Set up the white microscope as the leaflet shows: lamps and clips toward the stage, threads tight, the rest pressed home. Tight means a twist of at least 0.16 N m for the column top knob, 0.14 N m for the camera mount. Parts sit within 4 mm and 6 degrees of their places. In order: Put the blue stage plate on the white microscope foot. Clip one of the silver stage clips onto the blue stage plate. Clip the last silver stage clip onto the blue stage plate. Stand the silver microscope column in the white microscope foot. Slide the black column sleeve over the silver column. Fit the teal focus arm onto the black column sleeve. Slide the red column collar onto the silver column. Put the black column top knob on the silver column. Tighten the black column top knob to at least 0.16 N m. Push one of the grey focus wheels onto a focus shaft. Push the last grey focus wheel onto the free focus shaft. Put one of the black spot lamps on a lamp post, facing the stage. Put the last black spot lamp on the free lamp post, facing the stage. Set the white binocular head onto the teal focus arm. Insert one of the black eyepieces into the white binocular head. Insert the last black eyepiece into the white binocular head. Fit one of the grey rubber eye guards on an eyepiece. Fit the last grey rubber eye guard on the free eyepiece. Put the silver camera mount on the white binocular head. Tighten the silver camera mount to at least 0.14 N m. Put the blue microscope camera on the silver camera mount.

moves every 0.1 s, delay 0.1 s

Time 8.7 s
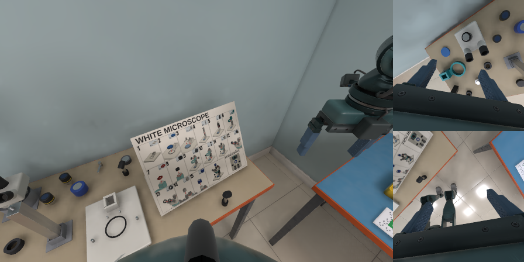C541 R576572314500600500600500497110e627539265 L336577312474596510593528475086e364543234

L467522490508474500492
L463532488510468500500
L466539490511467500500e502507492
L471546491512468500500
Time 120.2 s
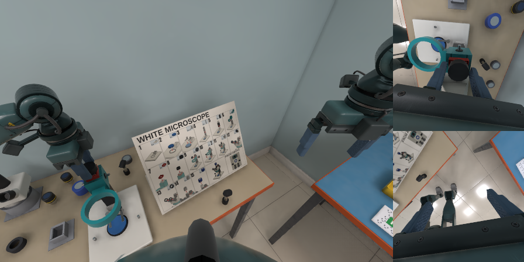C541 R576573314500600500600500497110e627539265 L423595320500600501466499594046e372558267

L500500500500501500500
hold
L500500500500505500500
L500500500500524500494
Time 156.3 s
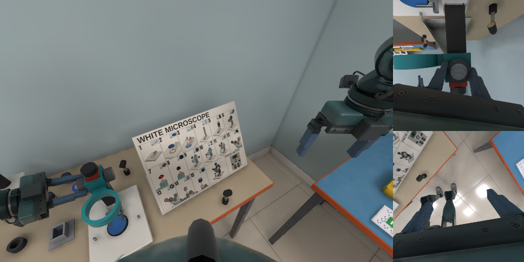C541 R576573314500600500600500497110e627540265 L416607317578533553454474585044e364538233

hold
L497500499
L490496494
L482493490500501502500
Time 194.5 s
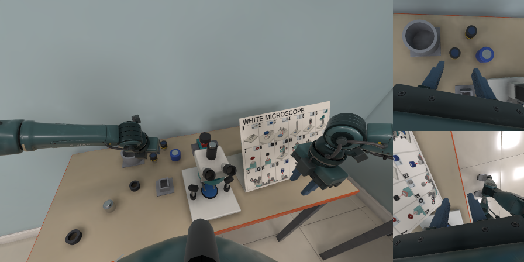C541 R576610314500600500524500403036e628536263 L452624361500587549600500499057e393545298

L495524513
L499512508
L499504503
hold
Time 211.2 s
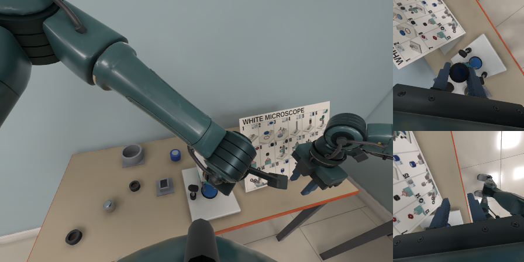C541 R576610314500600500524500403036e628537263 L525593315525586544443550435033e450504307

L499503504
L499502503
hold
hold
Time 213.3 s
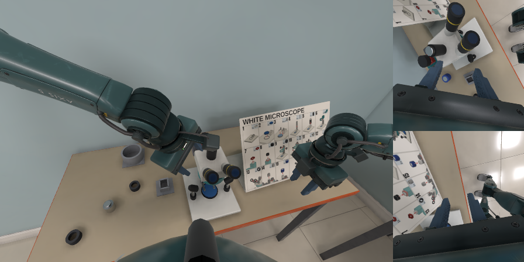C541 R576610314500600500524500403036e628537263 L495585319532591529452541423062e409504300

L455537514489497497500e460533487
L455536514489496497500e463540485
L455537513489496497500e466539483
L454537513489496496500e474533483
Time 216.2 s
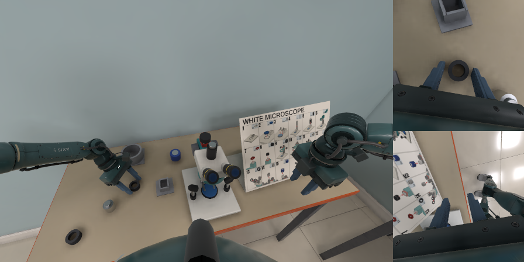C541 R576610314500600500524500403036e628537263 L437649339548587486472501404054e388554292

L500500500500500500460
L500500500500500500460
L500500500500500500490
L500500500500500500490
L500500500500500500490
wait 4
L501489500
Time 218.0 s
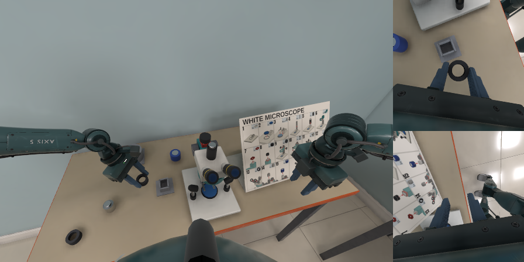C541 R576610314500600500524500403036e628537263 L454625331542591499466514407039e382537288

L539460482511503504500
L539460482511504504500
L538460482511504504500
L538460482511503503500e525472515
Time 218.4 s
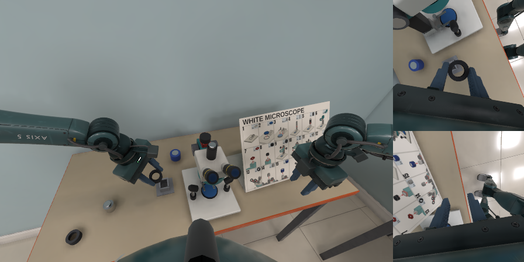C541 R576610314500600500524500403036e628537263 L468610324537592510461526412039e386527291

L539460483510503503500e529468516
L539459483510504504500
L539460482511504504500
L540463481512504504500
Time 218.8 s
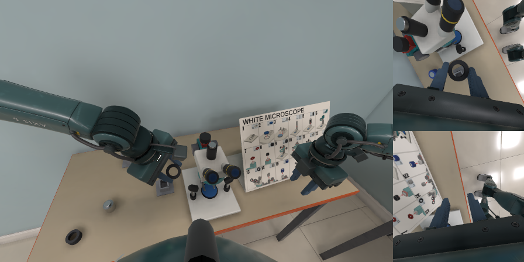C541 R576610314500600500524500403036e628537263 L484592316533592523455537419039e398514298

L541469480511504504500e554466510
L541488480510503505500e563474511
L539507483509503504500e565489513
L527516491507503503500
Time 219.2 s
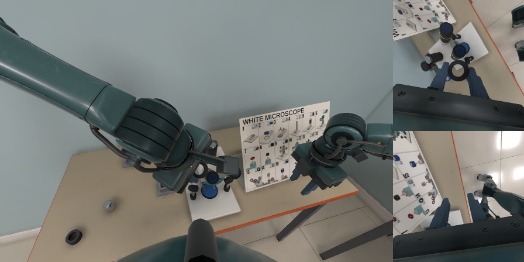C541 R576610314500600500524500403036e628537263 L501578307528589537447546429039e421501303

L514515499504502502500
L504510502
hold
hold
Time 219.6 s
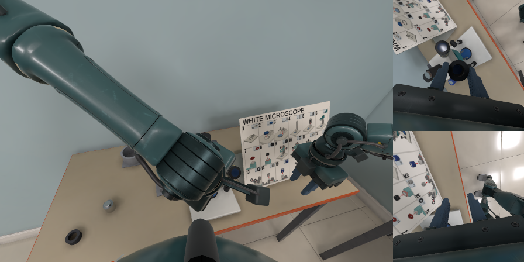C541 R576610314500600500524500403036e628537263 L511584304526586544443550435039e436502306

L500500500
hold
L500502502501499500500
L499504504502498501500
L499505504502499502500
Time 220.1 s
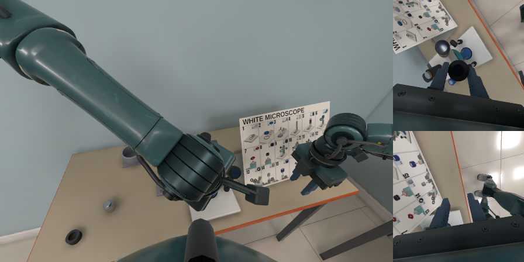C541 R576610314500600500524500403036e628537263 L511585305525586544443550435039e436502306

L499505504502499502500
L498504504502499502500
L498504504
L499504504
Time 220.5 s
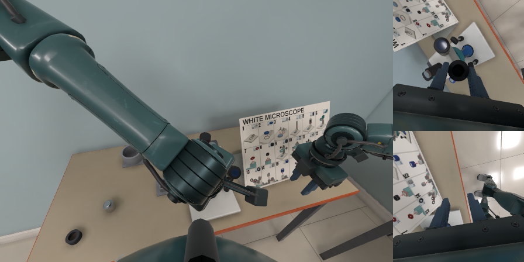C541 R576610314500600500524500403036e628537263 L510587307522585547443551435039e438502307

L499504504
L499504505
L499505504
L499503503
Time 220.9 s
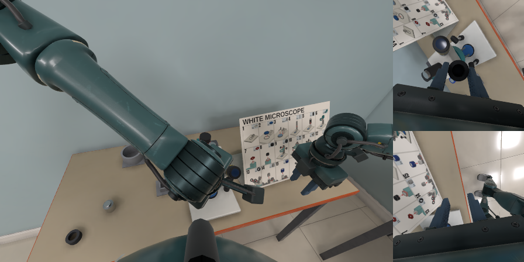C541 R576610314500600500524500403036e628537263 L510589308522585547443550435039e438504307

hold
L499503503
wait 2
L499501502
L500500501500499501515
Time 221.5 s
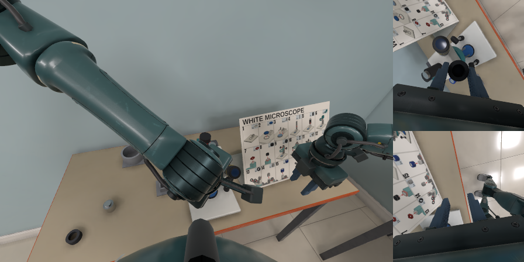C541 R576610314500600500524500403036e628537264 L510589309523585547443551436039e437504308

L500500500
L500500500
hold
L500498499
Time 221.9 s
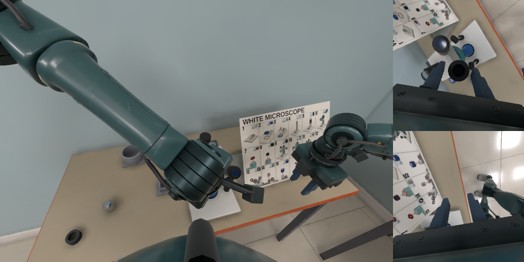C541 R576610314500600500524500403036e628537263 L510589308522585547443550435053e438504307

L498490495
L493482490499500500504
L480480488496502501500e471484488
L465484490493505502504e451489485
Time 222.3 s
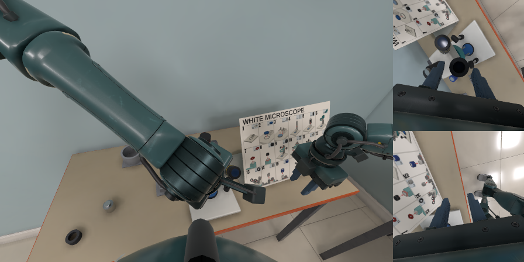C541 R576610314500600500524500403036e628537263 L508585306522586547443550435058e436501306

L452497495489508502500e432503483
L445510499485510502500
L444522500484511501500
L447529499485511500500
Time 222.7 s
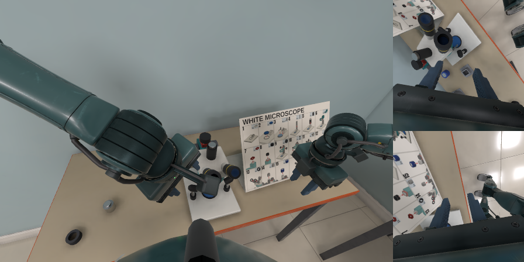C541 R576610314500600500524500403036e628537263 L490583304523592531435538435062e409502299

L448533498485511499500
L449533499485511499500
L449533499485511499500e460539466
L448533499485511499500e468537467
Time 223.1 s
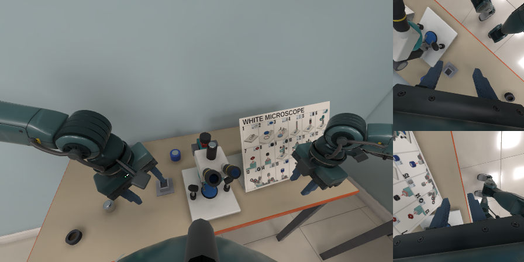C541 R576610314500600500524500403036e628537263 L468596304528596506425526439062e383519285

L447532499485512499500e476533471
L447531499485512499500
L448531499485512499500
L448532500485511499500
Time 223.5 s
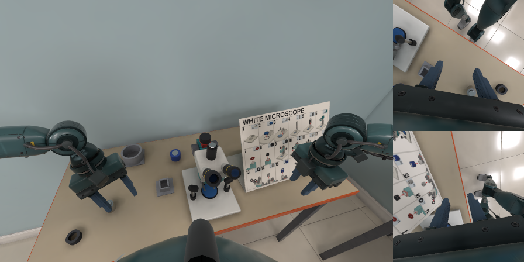C541 R576610314500600500524500403036e628537263 L448608304529594483417516446062e372533273

L448531500485511499500e500516503
L447530500485512499500
L447530500485512499500
L448529500486511499500
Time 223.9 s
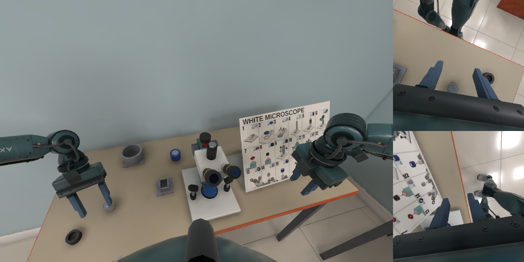C541 R576610314500600500524500403036e628537263 L423623304526585455409506459062e372539274

L450528500487511499500e513522519
L455525500488510499500
L471522495491507500500
L486519492495504500500
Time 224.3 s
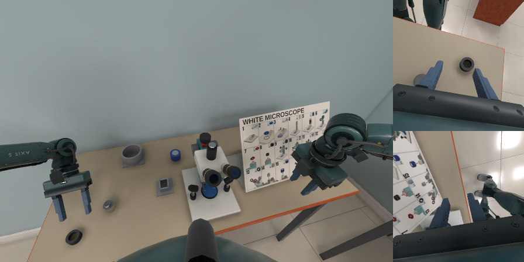C541 R576610314500600500524500403036e628537263 L402635304520574435404501473062e378548282

L495511494
hold
L500500501501501501500
hold
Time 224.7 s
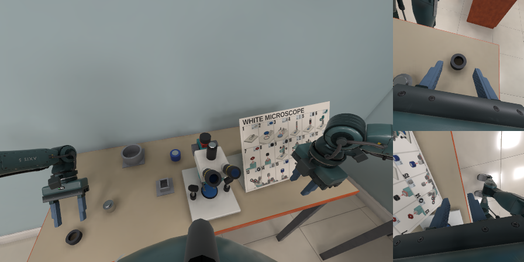C541 R576610314500600500524500403036e628537263 L398640302518570431403501476062e379552283

hold
L501507494
L502513489500500500495
L503516485
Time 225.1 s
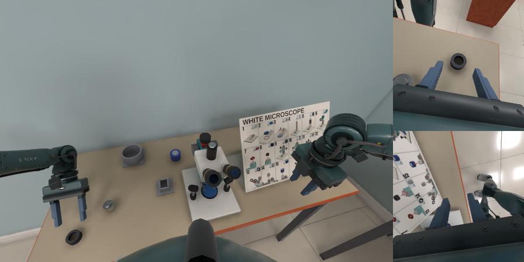C541 R576610314500600500524500403036e628537263 L398641301517571432403500476062e379552283

L504516485500500500493
L504515486
L503512489
L501507493
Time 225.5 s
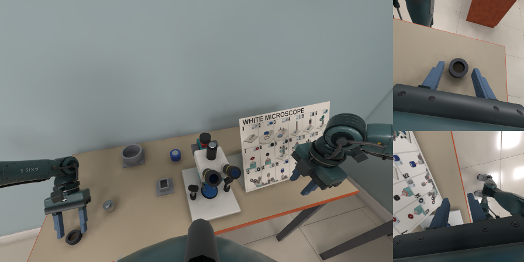C541 R576610314500600500524500403036e628537263 L400648295517571431403500476055e379555282

hold
hold
L500499501500500500460
L500499501500500500460
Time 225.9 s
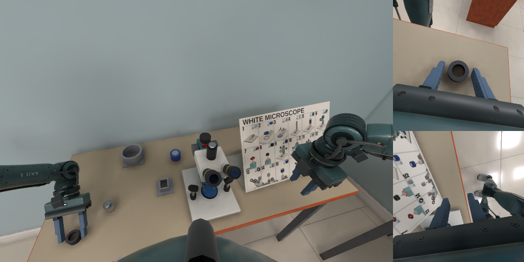C541 R576610314500600500524500403036e628537263 L400650293517571431403500476055e379555281

L500500500500500500460
L500500500500500500460
hold
hold
L501490500
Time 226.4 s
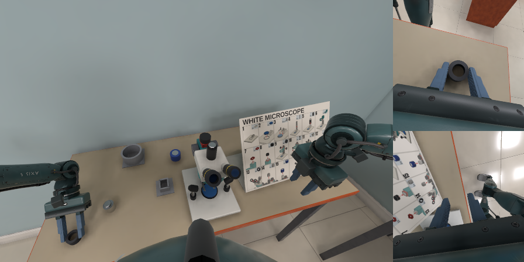C541 R576610314500600500524500403036e628537263 L400649293517571431403500476039e379555281

L504479500501499500500
L516471502503496499500
L530468503505494499500
L541467504507492499500
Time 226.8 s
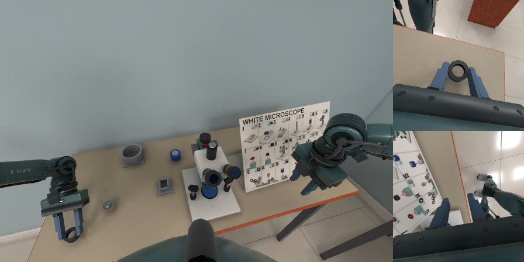C541 R576610314500600500524500403036e628537263 L403642293519572433403501474039e375551278

L548467504509490498500
L551467505509488497500
L551467505509488497500
L551467506509489497500
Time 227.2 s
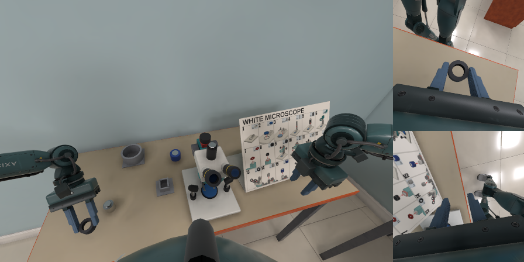C541 R576610314500600500524500403036e628537263 L422628295528579446408507462039e371545271

L551467506509489497500
L550467506509489498500e500489503
L550466506509489498500
L550466506509489498500
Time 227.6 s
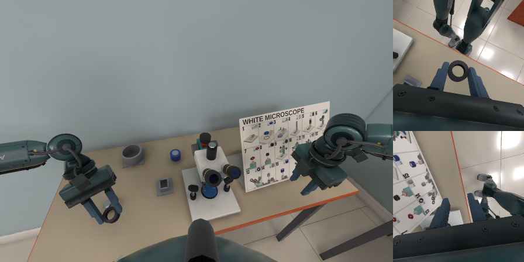C541 R576610314500600500524500403036e628537263 L444613297538585463416516449039e370541270

L550466506509489497500
L550466506509489497500
L550466506509489497500e516483526
L550466506509489498500
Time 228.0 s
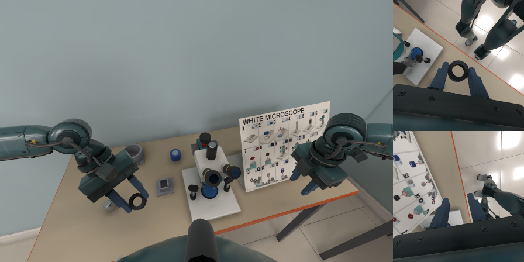C541 R576610314500600500524500403036e628537263 L465598299545587481425526439039e374537277

L549466506510488498500
L549465506510488497500
L549465506509489497500
L551467506509489497500e546468532
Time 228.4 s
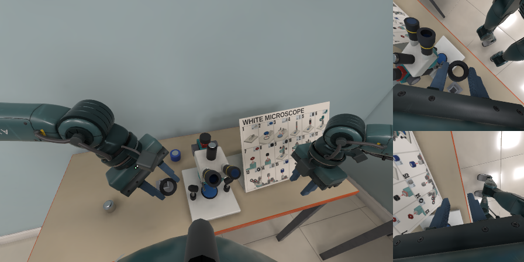C541 R576611314500600500524500403036e628537263 L483586301549587499435535433039e385528290

L552472507509488497500e552466529
L553486507510488496500
L554503507510488494500
L549518506509489493500
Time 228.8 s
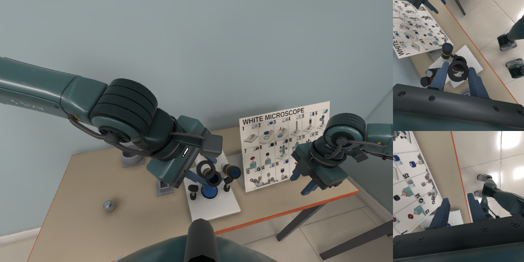C541 R576610314500600500524500403036e628537263 L508573304551583521450549428039e407515303

L540525506507491493500
L526525507505493495500
L512521509503496497500
L503512507
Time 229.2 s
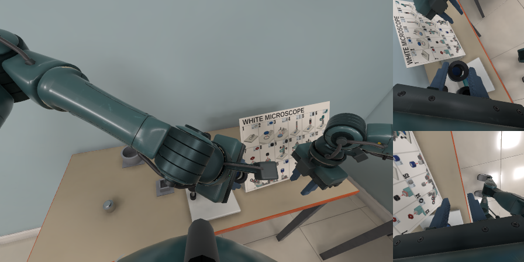C541 R576610314500600500524500403036e628537263 L525581306554576536464560429039e428521312

hold
hold
hold
L500501501
L500503503500499501500e502498500
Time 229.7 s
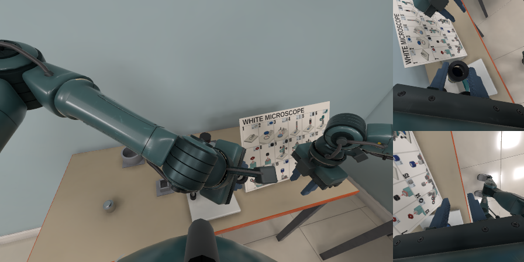C541 R576610314500600500524500403036e628537263 L526584307555575538466561429039e429524313

L500504504e502498500
L499504505500499501500
L499504505
L499505504
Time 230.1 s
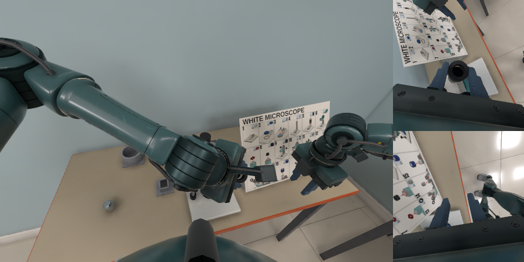C541 R576610314500600500524500403036e628537263 L526586309553575539466561428039e429524313

L499504504500499500500
L499504504
L499504504
L499504504
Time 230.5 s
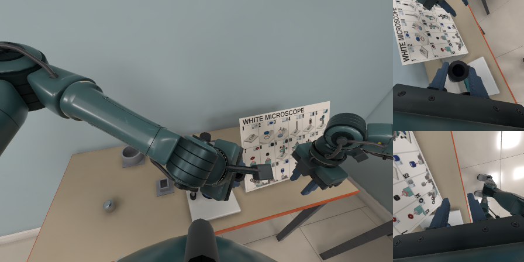C541 R576610314500600500524500403036e628537263 L526587311553575539467561428039e429525314

L499504504
L499504504
hold
hold
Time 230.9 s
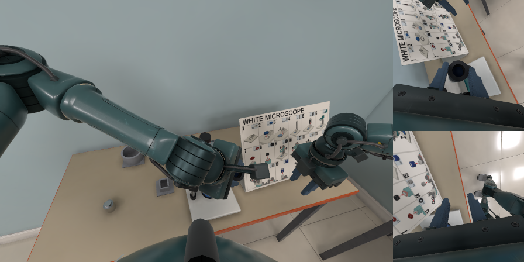C541 R576610315500600500524500403036e628537264 L526588312554575539467561428039e428526314

L499502502
L500501501500499501514
L500501500
L500500500500500501500
hold
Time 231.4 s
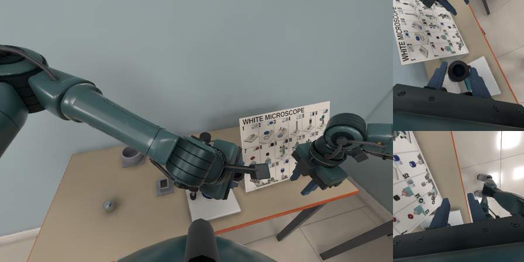C541 R576610314500600500524500403036e628537263 L526588312553575539467561428050e428526313

L499498499
L494492496
L488484492
L480476490498497500500
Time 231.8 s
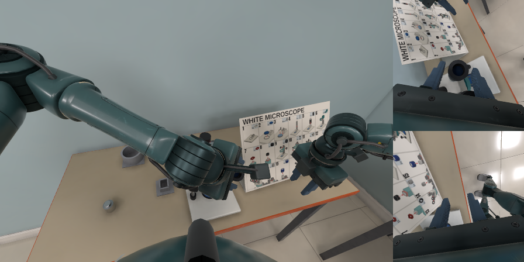C541 R576610314500600500524500403036e628537263 L525588311553575539466561428053e427525313

L472473490495494499500e472478487
L461475496489487498500
L452482502483480498504
L448500505481475498500
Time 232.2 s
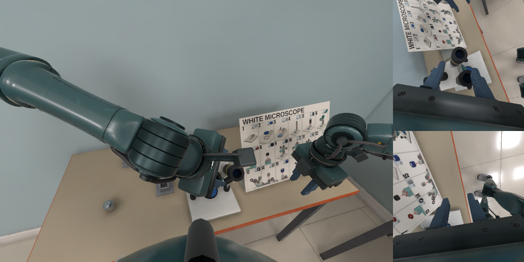C541 R576610314499600500524500403036e628537263 L513576308550578538474555421053e415517308

L448517505481473498500e457514479
L448530506482472499500e461518479
L449535506483472500500e463520478
L449537505483472500500
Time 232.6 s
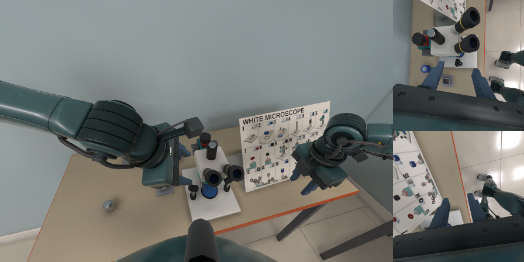C541 R576610314500600500524500403036e628537263 L491581310539586533510531406057e396522299

L450537505483473500500
L450537505484472501500
L450537504486472502500
L450536504487471503500e480514475
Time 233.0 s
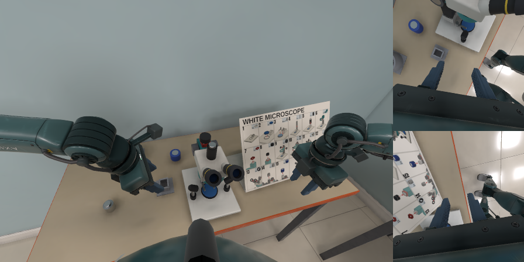C541 R576610314500600500524500403036e628537263 L470597313527593524548508413057e382532288

L450536505488471503500e484510477
L450536505489471504500
L450535505490470505500
L450535505491470505500
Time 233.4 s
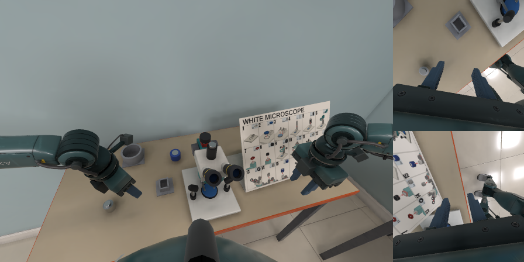C541 R576610314500600500524500403036e628537263 L448612315515598515580497440057e374537277

L451535504491470505500
L453533504491472505500
L458530503492475505500e499504498
L472526502495483504500
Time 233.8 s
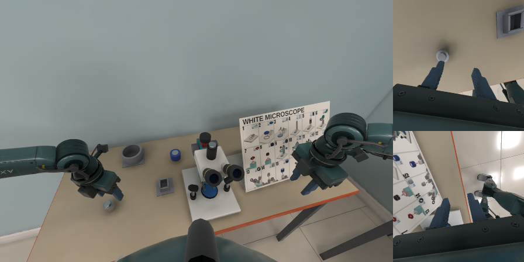C541 R576610314500600500524500403036e628537263 L428627317504600505598497481057e371542272

L486522501498491502500
L495514501
hold
hold
